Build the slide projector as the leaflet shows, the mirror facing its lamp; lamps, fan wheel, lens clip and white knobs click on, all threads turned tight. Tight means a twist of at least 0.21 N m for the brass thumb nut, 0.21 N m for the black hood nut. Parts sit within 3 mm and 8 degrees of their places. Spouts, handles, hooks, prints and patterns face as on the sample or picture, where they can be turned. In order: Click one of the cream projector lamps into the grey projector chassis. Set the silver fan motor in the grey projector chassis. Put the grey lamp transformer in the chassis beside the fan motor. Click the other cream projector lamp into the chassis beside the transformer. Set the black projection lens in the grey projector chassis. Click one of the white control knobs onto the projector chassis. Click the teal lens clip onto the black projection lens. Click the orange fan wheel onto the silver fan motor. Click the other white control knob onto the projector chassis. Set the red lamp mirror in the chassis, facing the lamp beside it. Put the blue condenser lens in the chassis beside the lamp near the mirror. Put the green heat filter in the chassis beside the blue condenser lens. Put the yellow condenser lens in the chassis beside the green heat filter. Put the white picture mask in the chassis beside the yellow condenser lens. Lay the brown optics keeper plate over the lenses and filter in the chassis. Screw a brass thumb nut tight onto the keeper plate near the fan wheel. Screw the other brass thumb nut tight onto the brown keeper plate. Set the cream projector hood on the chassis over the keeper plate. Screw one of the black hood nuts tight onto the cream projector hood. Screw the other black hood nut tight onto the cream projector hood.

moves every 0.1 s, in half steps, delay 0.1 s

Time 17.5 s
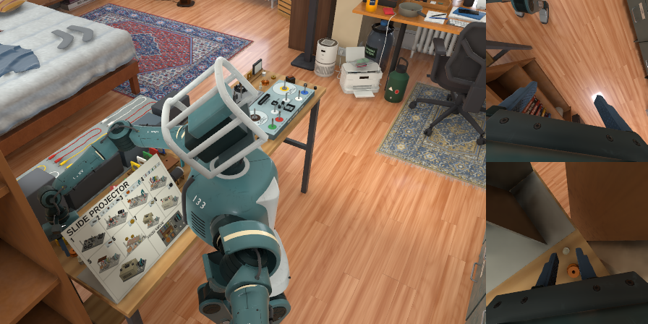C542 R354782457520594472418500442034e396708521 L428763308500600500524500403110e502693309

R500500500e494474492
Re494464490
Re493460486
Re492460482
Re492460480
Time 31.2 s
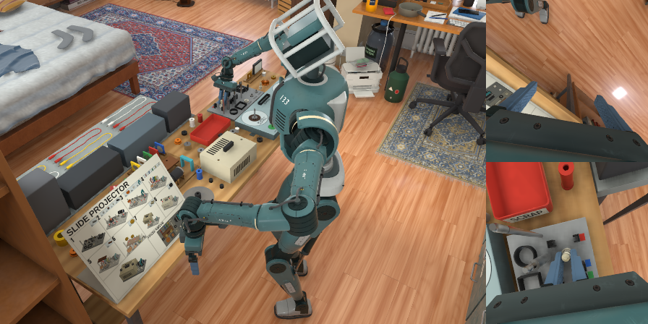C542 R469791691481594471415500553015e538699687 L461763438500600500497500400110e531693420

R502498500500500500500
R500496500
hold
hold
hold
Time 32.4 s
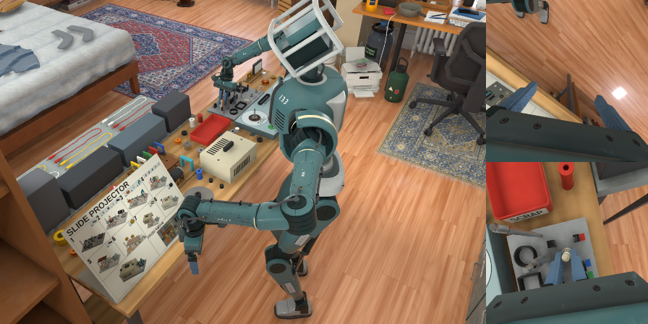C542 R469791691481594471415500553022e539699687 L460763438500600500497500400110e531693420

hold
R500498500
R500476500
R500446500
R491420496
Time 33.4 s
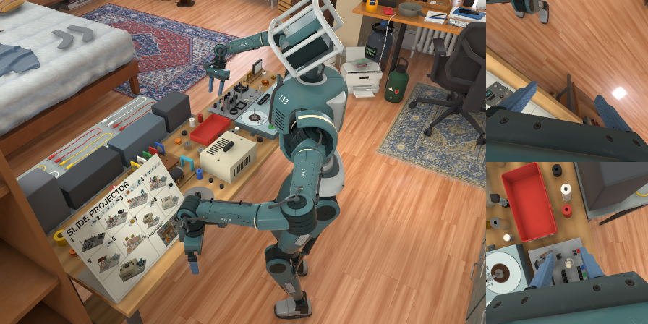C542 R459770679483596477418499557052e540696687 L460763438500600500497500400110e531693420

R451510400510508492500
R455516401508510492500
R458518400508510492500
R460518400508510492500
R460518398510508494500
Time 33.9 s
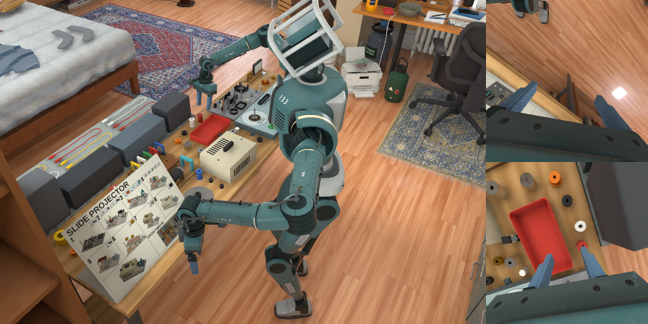C542 R447773652489599487423500564052e521694682 L460763438500600500497500400110e531693420

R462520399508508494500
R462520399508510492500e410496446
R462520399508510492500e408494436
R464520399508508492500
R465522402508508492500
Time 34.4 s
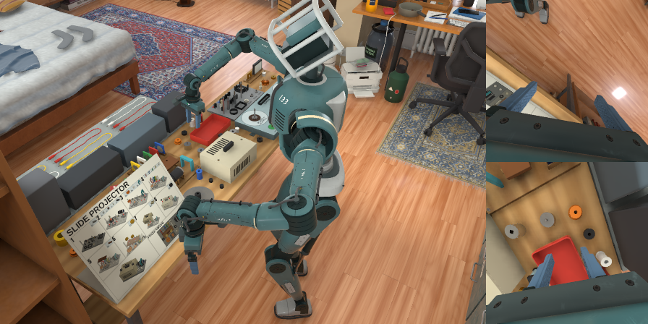C542 R438779625496600496428500570052e497694666 L460763438500600500497500400110e531693420

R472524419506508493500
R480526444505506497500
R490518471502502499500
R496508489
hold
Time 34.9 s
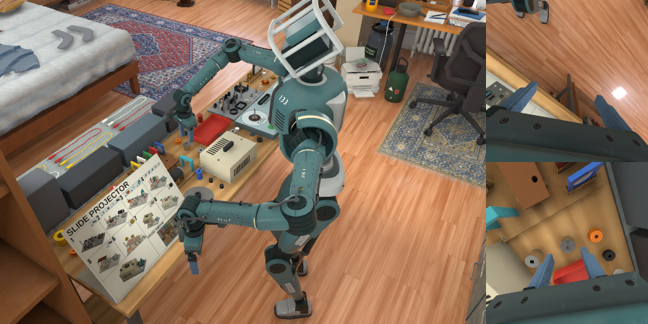C542 R433784611500600500431500573052e487697654 L460763438500600500497500400110e531693420

hold
hold
R496498499500492500500
R495498497500482500500
R491498494500474500500
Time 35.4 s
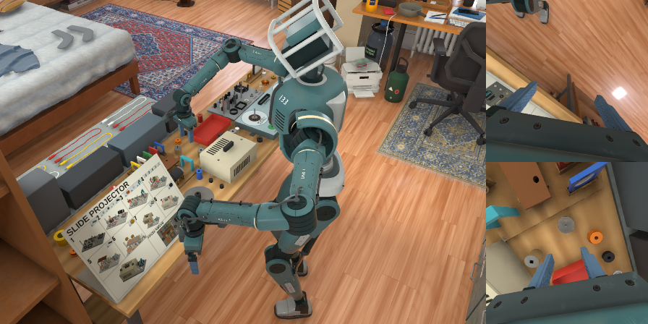C542 R433784611500600500427500568052e487697654 L460763438500600500497500400110e531693420

R489496493500468500500
R487496493500464500500
R489496493500464500500
R490496491500466500500
R487496493500466500500
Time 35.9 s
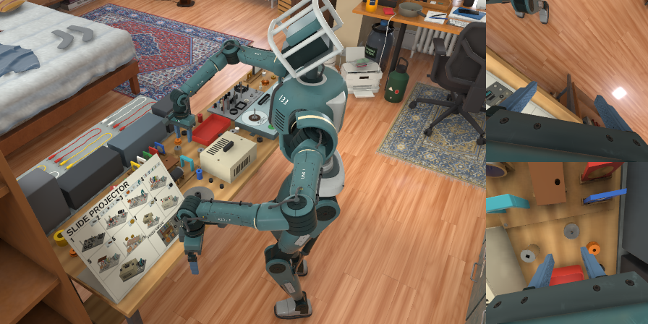C542 R430783609500600500411500545052e485698652 L460763438500600500497500400110e531693420

R487498493500464500500
R489498493500464500500
R490498491500464500500
R489496493500466500500
R487498493500466500500
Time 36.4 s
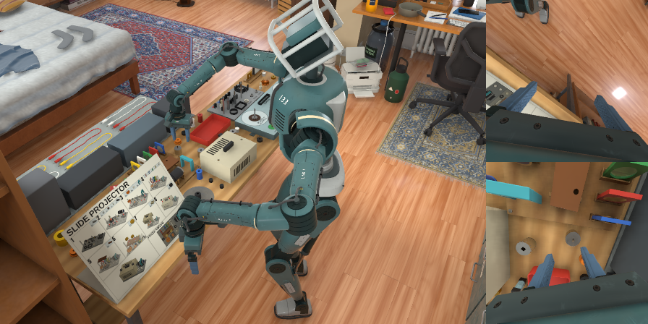C542 R427782607500600499401500510052e483699649 L460763438500600500497500400110e531693420

R487498493500466500500e491500486
R488500491500466500500e493500486
R489502493500466500500e493500486
R493510496500474500500
R495514497500482500500
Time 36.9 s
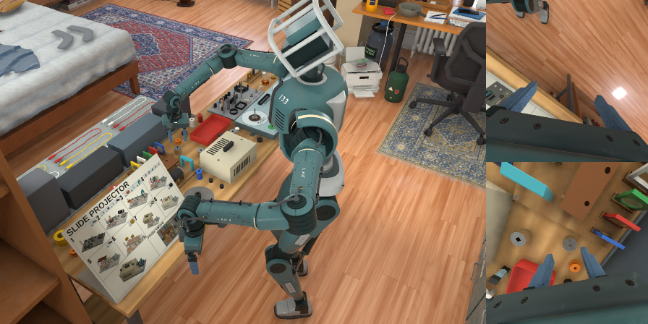C542 R424783605500600499402500481052e482699645 L460763438500600500497500400110e531692420

R497510497
hold
R500500500
hold
R500498500
R500492500506496501500
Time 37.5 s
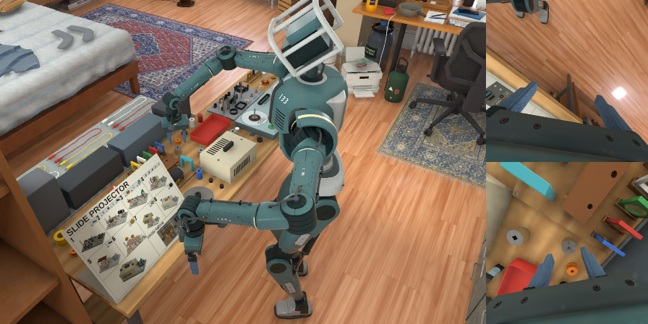C542 R424784605501600499403500477052e481700644 L460763438500600500497500400110e531692420

R500486500512492503500
R498486500518486504500
R498490500521484507500
R498494500523482507500
R498496500523482507500
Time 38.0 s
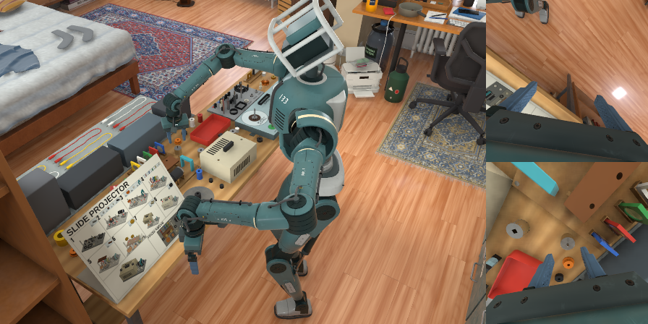C542 R423781605495599515406500465052e480697641 L460763438500600500497500400110e531692420

R496498499522482509500
R498502500522482509500
R499510498517486508500
R498514500509492504500
R500512500
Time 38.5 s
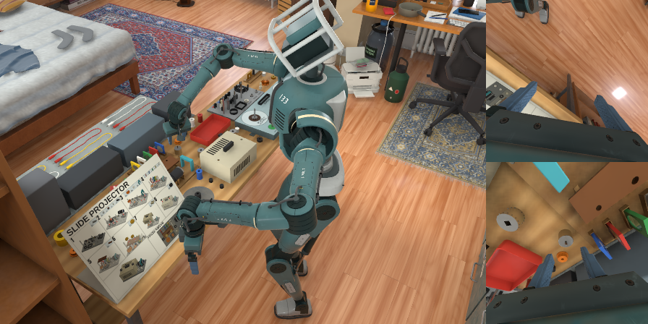C542 R423783605484594529412500453052e478695636 L460763438500600500497500400110e531692420

hold
R500502500500500500500
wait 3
R500502500
R500506500
R500510500
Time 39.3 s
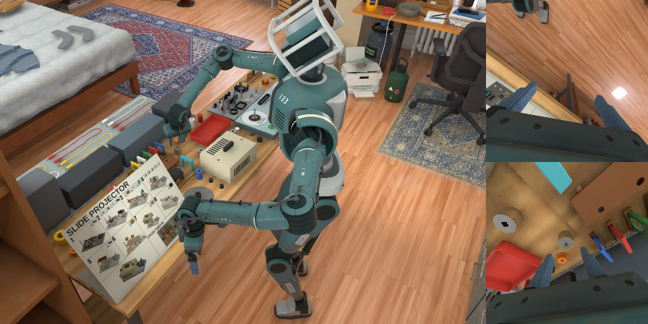C542 R423784605484594529412500452052e478696636 L460763438500600500497500400110e531692420

R500512500
R500512500
R500512500
R500512500
R500512500
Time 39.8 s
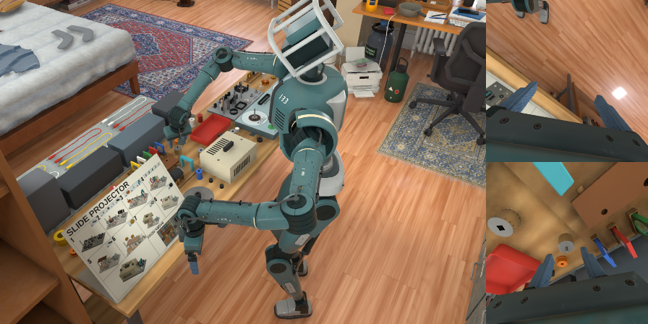C542 R423787605484594529412500452052e478698635 L460763438500600500497500400110e531692420

R500512500
R500512500
R500510500
R500510500
R500512500
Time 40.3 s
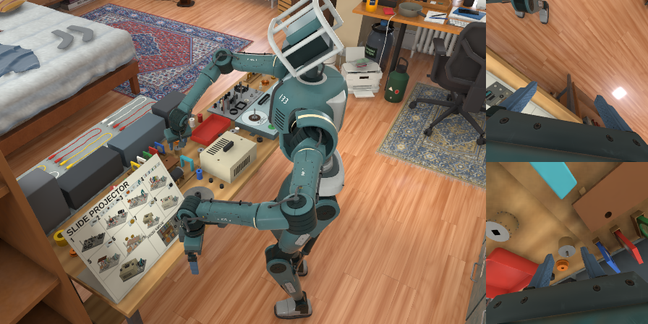C542 R423790605484594529412500452052e477700634 L460763438500600500497500400110e531692420

R500512500
R500512500
R500512500502500500500
R500512500
R500510500
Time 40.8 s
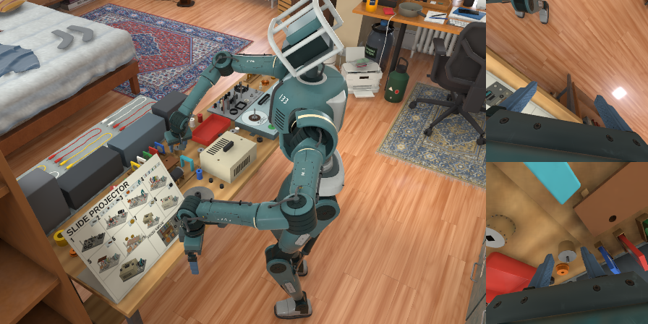C542 R423793605484594530412501452052e477702633 L460763438500600500497500400110e531692420

R500506500
hold
R500500500500500500460
R500500500500500500460
R500500500500500500460
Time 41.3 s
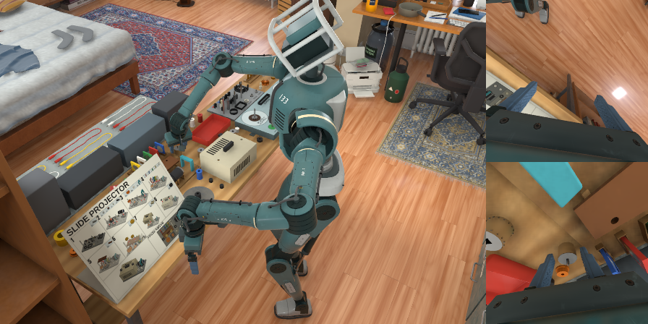C542 R423794605484594530412500452040e477703633 L460763438500600500497500400110e531692420

R500500500500500500460
hold
hold
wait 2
R502472500
R505442505
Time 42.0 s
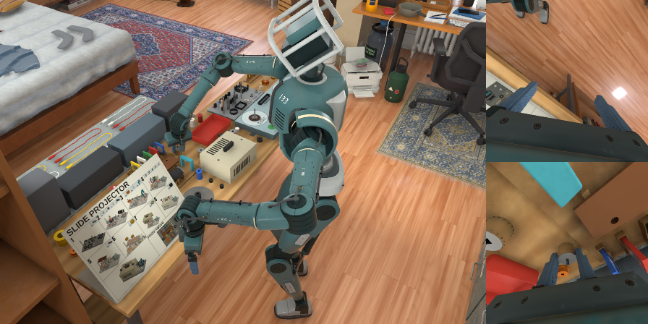C542 R423792605484594530412501452032e477701634 L460763438500600500497500400110e531692420

R519422523
R539424544
R557442565
R568466577e554462586
R575484585e565482591
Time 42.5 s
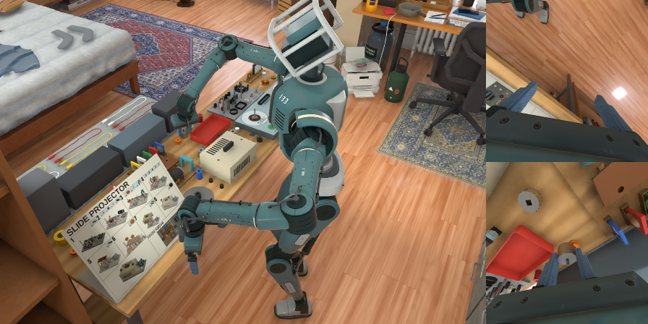C542 R434776618484594530412500452032e486688652 L460763438500600500497500400110e531693420

R577494586e575502593
R575500585e581508586
R575506585e591520585
R574506587500500500500
R575506585e605520568
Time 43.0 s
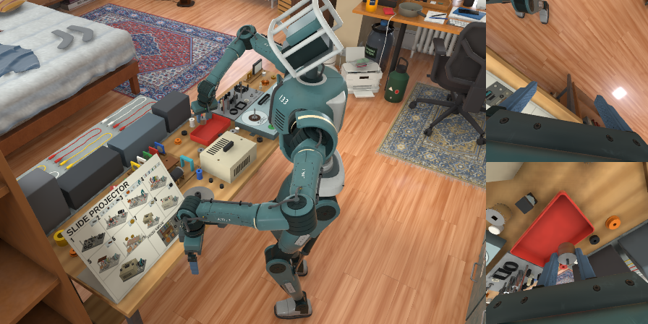C542 R453776641483594530412500452032e508691675 L460763438500600500497500400110e531692420

R577506586e610526556
R577506586
R575506585
R573510585
R573516585
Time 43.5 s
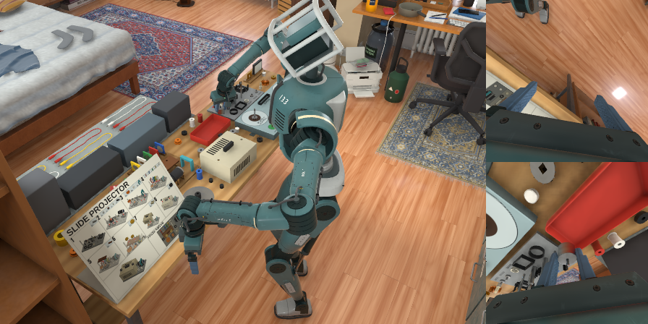C542 R473778664483594529412499452032e540697687 L460763438500600500497500400110e531693420

R572524580
R554530560
R533534536
R514524518
hold
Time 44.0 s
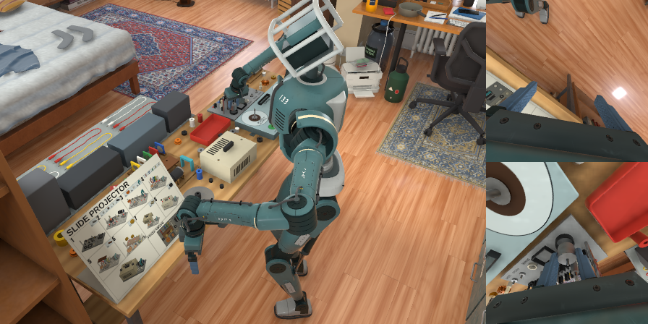C542 R485785678483594530412500452032e556700688 L460763438500600500497500400110e531693420

hold
hold
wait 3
R499500498
hold
hold
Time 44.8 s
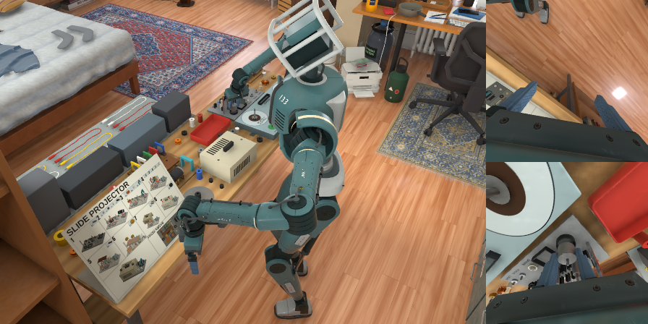C542 R485785678483594530412500452032e556700688 L460763438500600500497500400110e531693420

hold
R500502500
R500506500
R500510500502500500500
R500510498
R500510498
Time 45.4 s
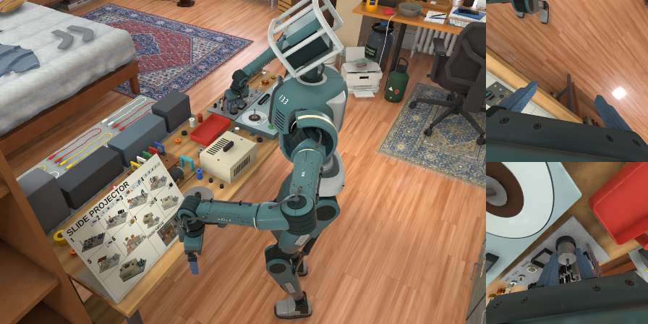C542 R485787677483594530412500452032e554699688 L460763438500600500497500400110e531693420

R500510500
R500512500
R500512500
R500508500
R500504500
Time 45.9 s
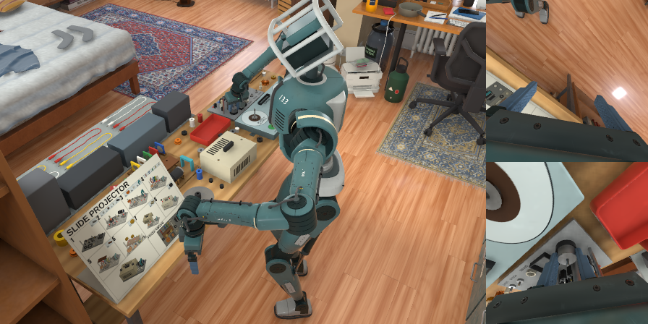C542 R485790677483594530412500452032e552699688 L460763438500600500497500400110e531693420

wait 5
R502500500
hold
hold
R500502500500500500511
hold
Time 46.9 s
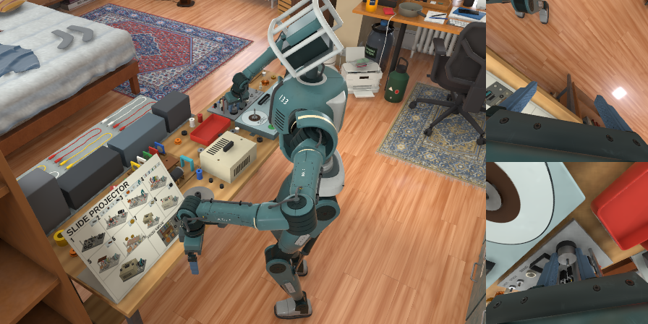C542 R485790677483594530412500452033e553699688 L460763438500600500497500400110e531693420

hold
hold
R500498500
R500476500
R502448500500502500500
R517430516500510500500
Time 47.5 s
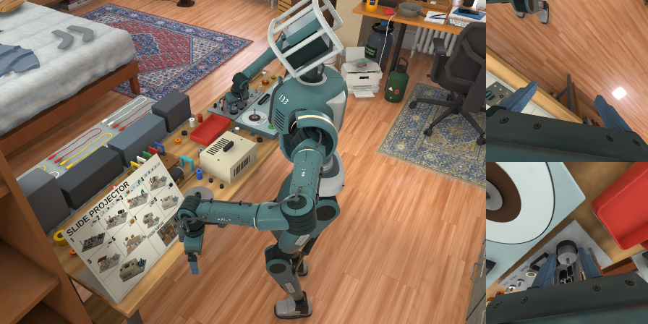C542 R485787678483594530412500452043e556699688 L460763438500600500497500400110e531693420

R535424535500520500521
R553438553500528500500e575498487
R566460562500534498500e570498483
R570478568500538498500
R568486569500538500500
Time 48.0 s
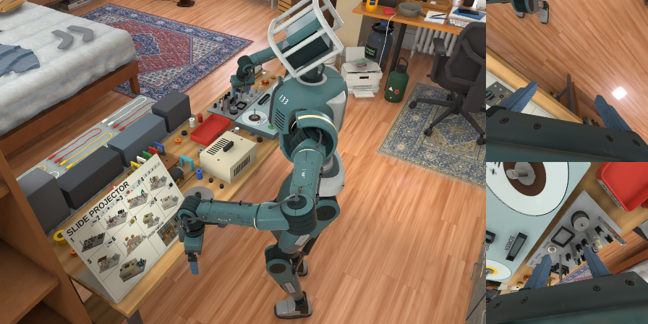C542 R497771690491594533403500474064e575700684 L460763438500600500497500400110e531693420

R570492570500538500500
R572494570500538500500e548506478
R570496568500538500500e539508480
R570496568500538500500e535506481
R570496568500538498500e526502486
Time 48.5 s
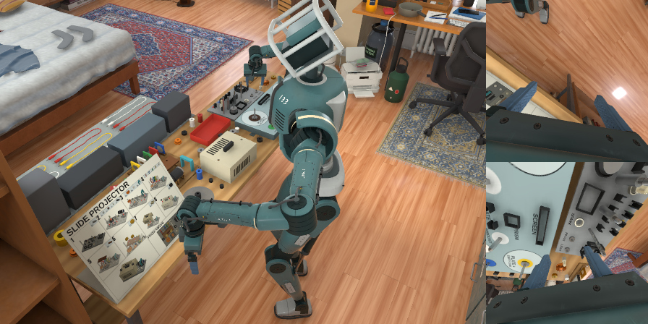C542 R515769708503594534400500509064e587701679 L460763438500600500497500400110e531693420

R570496568500538498500e524500487
R569496565500538500500e514502491
R571496566500538500500e514504491
R569496565500538500500e507502496
R570498568500538500500e500502500
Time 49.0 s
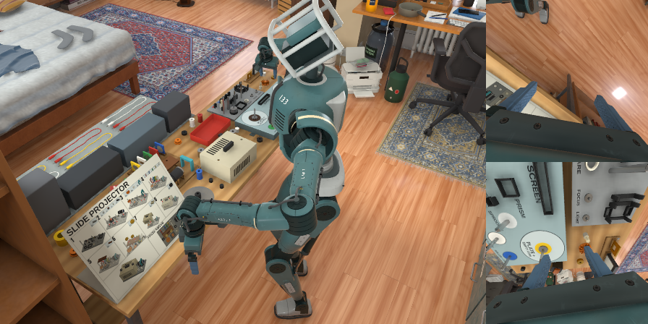C542 R534768727515594530410500543064e591701676 L460763438500600500497500400110e531693420

R569498565500538500500e495502503
R569500565502538500500e490508506
R569506565502538499500
R569514565500538498500
R564530562500536500500
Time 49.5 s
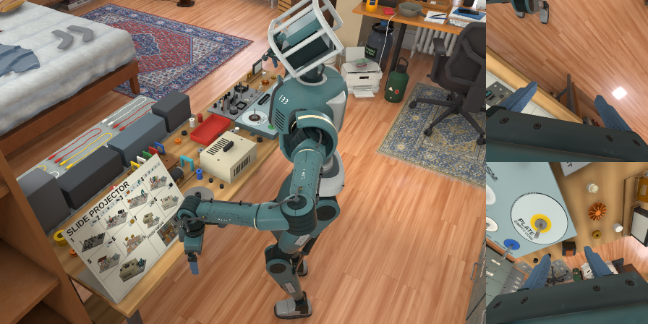C542 R552769745525594523431500572064e588702678 L460763438500600500497500400110e531693420

R560548559500534500500
R546556541500524500500e459520515
R522554521502512500500e471522510
R506536508e485514505
R501514502
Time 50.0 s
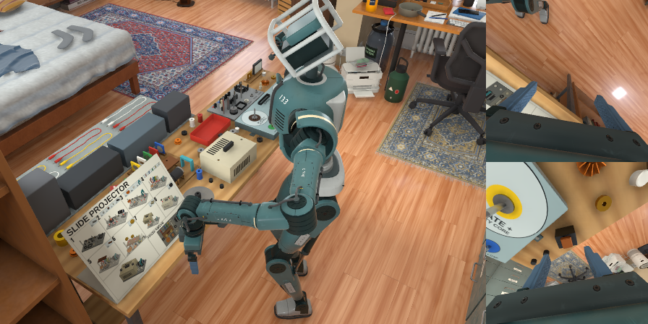C542 R563781756529594517448500586064e579706682 L460763438500600500497500400110e531693420

hold
hold
R500524500500498498500
R500548500
R498556501500498500500
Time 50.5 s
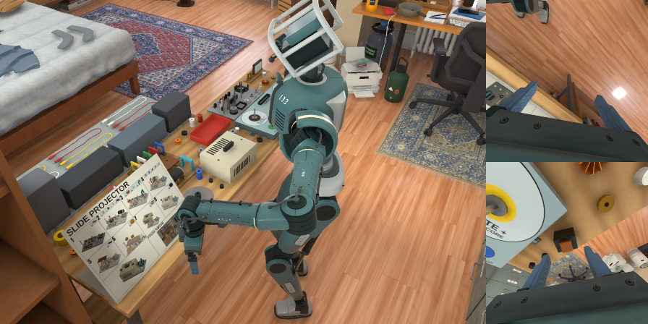C542 R563786756529594518448500585064e576708683 L460763438500600500497500400110e531693420

R500548502
R500530500
hold
hold
R500500500500500500460
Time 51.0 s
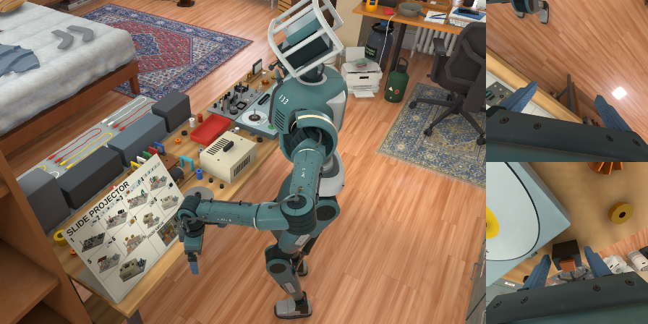C542 R563794756529594518447500585064e573710683 L460763438500600500497500400110e531693420

R500500500500500500460
R500500500500500500460
R500500500500500500460
R500500500500500500460
R500500500500500500490
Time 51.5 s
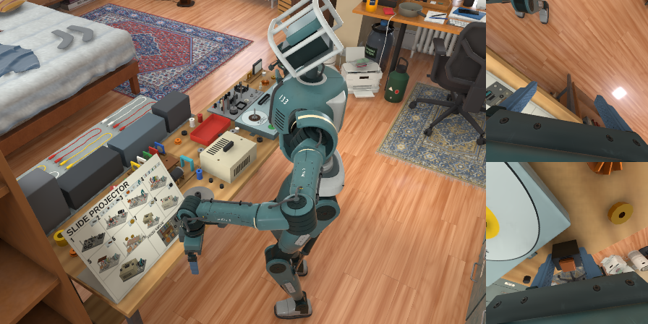C542 R563794756529594518447500585046e573710683 L460763438500600500497500400110e531693420

R500500500500500500490
R500500500500500500490
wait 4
R500472500e515492497
R495440503500502500500e521480497
R477420517500510500500
R452416530500518500500
R421432521500526500500
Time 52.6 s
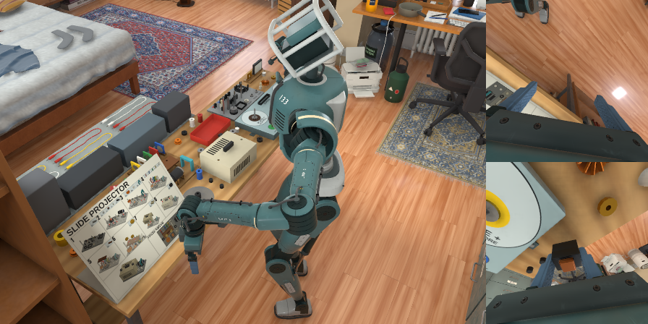C542 R560782758529594516451500587046e571706685 L460763438500600500497500400110e531693420

R402452500502530499500
R400472471502532499500
R404484447500534500500
R412490430500536500500
R416494421500536500500
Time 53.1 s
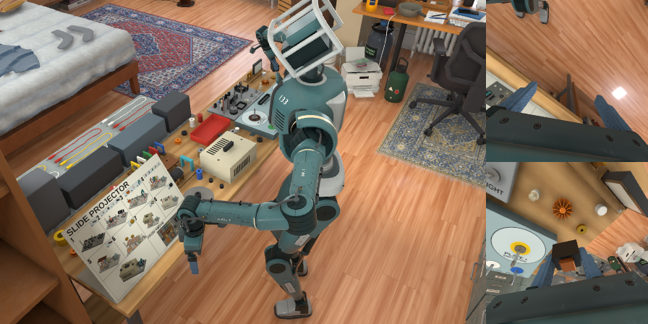C542 R536773752533594508478500598046e558701688 L460763438500600500497500400110e531693420

R421494414500536500500
R425494409500534500500
R428494405498536500500
R432494404498536500500
R434496405500536500500
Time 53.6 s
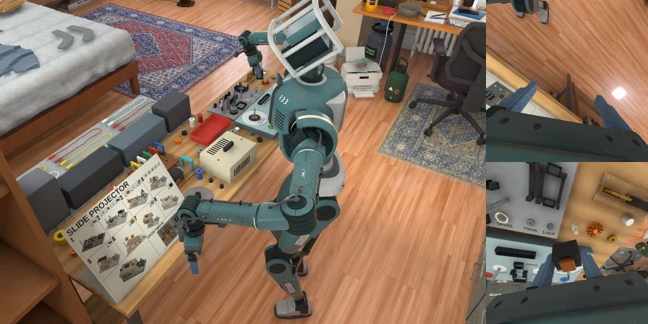C542 R516772728535594496511500599046e555700688 L460763438500600500497500400110e531693420

R436498403500534500500
R437504401500536502500
R437510401500536502500
R442528404498532500500
R450544416498528500500
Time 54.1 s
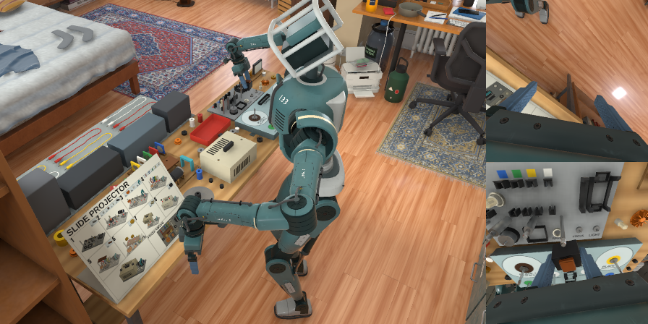C542 R500774702532594486542499591046e549698688 L460763438500600500497500400110e531693420

R466552445500520502500
R482550473500510502500
R494532490500504502500
hold
hold
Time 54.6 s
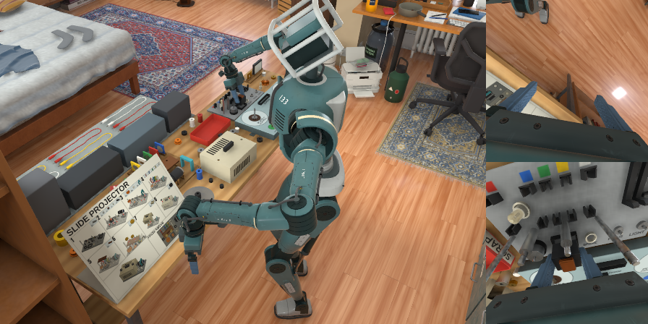C542 R494785691530594481553500585046e543699687 L460763439500600500497500400110e531693420

hold
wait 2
R500500500
R500504500
R502508500
R502510500
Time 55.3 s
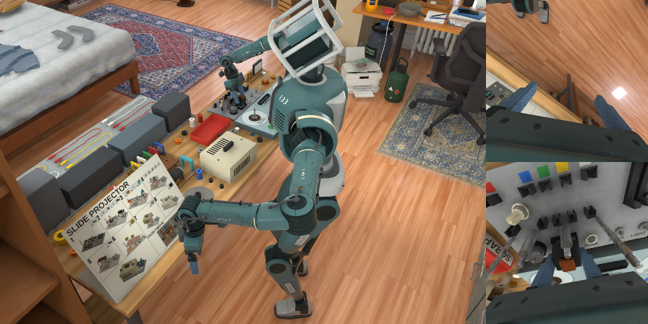C542 R494786691530594482552500585046e542699687 L460763438500600500497500400110e531693420

R500510498
R499508498
R500508500
R500510500
R500510500
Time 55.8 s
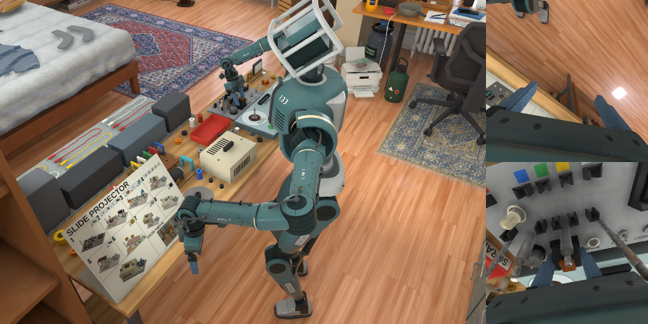C542 R494789691530594482553500585046e541699687 L460763438500600500497500400110e531693420

hold
hold
R500502500500500498510
hold
hold
